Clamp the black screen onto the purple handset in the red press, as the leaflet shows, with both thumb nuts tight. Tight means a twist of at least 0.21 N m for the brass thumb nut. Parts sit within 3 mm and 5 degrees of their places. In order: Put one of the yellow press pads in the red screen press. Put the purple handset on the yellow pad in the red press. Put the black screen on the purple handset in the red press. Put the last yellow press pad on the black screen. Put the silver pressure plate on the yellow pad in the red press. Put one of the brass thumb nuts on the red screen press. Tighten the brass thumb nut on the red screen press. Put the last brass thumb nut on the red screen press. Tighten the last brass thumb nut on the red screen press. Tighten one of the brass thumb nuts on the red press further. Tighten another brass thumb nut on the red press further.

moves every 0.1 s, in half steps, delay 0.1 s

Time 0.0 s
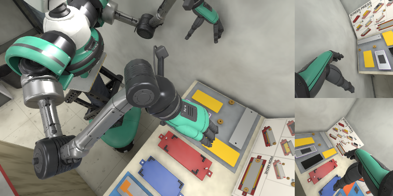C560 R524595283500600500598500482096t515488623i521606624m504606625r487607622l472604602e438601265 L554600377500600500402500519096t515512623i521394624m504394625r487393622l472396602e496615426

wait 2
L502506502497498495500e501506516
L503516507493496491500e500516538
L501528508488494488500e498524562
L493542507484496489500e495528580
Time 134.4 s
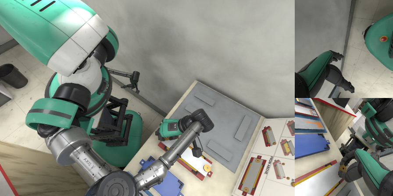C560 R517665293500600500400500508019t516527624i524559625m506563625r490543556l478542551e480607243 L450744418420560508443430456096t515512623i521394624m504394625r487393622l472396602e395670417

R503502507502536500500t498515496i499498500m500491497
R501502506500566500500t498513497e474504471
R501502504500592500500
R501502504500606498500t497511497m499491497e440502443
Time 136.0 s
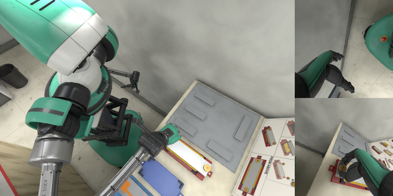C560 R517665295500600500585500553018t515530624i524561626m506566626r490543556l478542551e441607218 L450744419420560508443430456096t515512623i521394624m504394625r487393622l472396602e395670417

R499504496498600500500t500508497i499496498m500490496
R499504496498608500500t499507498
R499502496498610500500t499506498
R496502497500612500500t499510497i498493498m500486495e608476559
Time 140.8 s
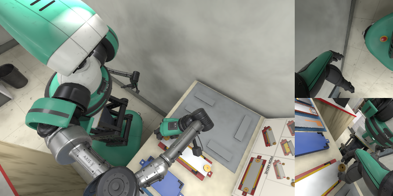C560 R517666295499600500400499508036t515522624i524573626m506573625r490540566l479539560e481604244 L450744418420560508443430456096t515512623i521394624m504394625r487393622l472396602e395670417

R502498498498504500500t500502500i500496500m500497500
R502498498500508500500t500508500i500494500m500491500
R502498498500518500500t500509500i500494500m500495500e493496493
R500500498500532500500t500503500i500494500m500495500
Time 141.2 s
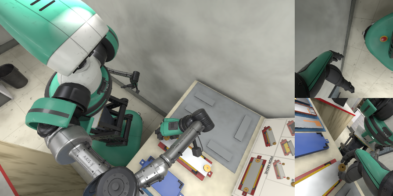C560 R518665294499600500401499514025t515527624i524567626m506566625r490540566l479539560e480603244 L450744418420560508443430456096t515512623i521394624m504394625r487393622l472396602e395670417

R500500498500554500500t500501499i500498499m500499499
R498500500500574500500t502513496i499493498m500492497r500500498l500500498e462500459
R498500498500592498500t503526491i498488496m499488495r500500497
R498500500500604498500t504531488i498485495m499485494l501500497
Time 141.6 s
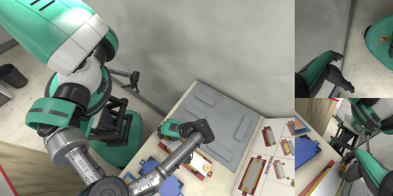C560 R518666294500600500419500559020t515529623i524564625m506564624r490540564l478539558e474603236 L450744418420560508443430456096t515512623i521394624m504394625r487393622l472396602e395670417

R498498500500610500500r500500497e423504439
R498498500500610500500t504530488i497484495m500485494r500500497l501501498
R498500500500610498500t504528489i497486495m500486494l501501498e411496449
R498500500502610498500t503525491i497487496m500488495r500500497l500500498
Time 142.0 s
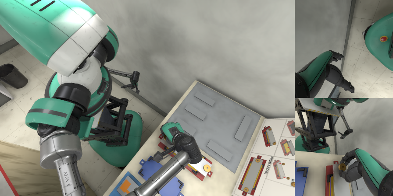C560 R518666294500600499484501599019t515530624i524564625m506564624r490540561l479540555e457604225 L450744418420560508443430456096t515512623i521394624m504394625r487393622l472396602e395670417

R498500502502608498500t503523492i498488496m500489496l500500498
R500500502500604498500t503520494i498490497m500491497r500501497l500500498
R500500502500596498500t503519494i499491497l500501498e448494485 Le500502500
R500500502500588498500t503518495m500491497l500501498
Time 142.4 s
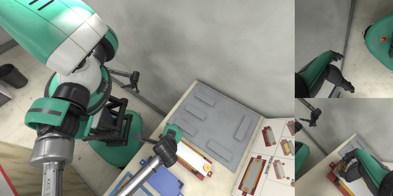C560 R518666294500600500554500584019t515529624i524564625m506564625r491541558l479540553e443604219 L450744418420560508443430456096t515512623i521394624m504394625r487393622l472396602e395670417

R500502502500586500500t502517495i499492498m500492497r499501499e481510495 Le498500500
R500502502500588500500t502516495l500501499e498522498 Le500500498
R500502500500592500500t503516495i498493498m500493497r499501499l500501499
R500500500498600500500r500501499
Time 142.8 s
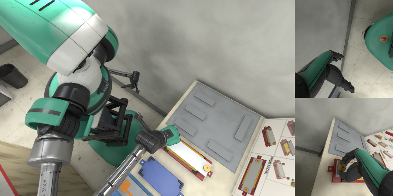C560 R517666294500600501593500537020t514529624i524564625m506564625r490542557l478542551e442606218 L450744418420560508443430456096t515512623i521394624m504394625r487393622l472396602e395670417

R502500502498606500500
R502502502498610500500t503518495i499491498m500491497r500501500
R502500500498612500500t503519494i499491497e612472559
R502500500498612500500
